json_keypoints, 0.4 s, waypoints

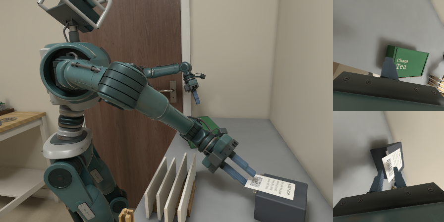R 527 -459 85, 61 -58 -54, 39 -37 84, 28. L 601 203 152, 22 -36 -91, -12 -93 35, 0. Base. Camera 219 -963 434, 16 95 -26, 98 -18 -4
{"right": {"points": [454.1, -389.2, 149.8, 517.8, -450.2, 64.9, 536.9, -467.9, 105.8]}, "left": {"points": [574.3, 246.9, 260.5, 599.4, 193.9, 155.3, 601.7, 212.5, 148.4]}, "base": [0.0, 0.0, 0.000]}

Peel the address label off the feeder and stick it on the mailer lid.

{"right": {"points": [456.4, -392.4, 148.6, 520.1, -453.3, 63.6, 539.2, -471.0, 104.4]}, "left": {"points": [574.5, 246.7, 260.1, 599.6, 193.5, 155.0, 602.0, 212.5, 147.9]}, "base": [-0.3, 0.1, 0.000]}
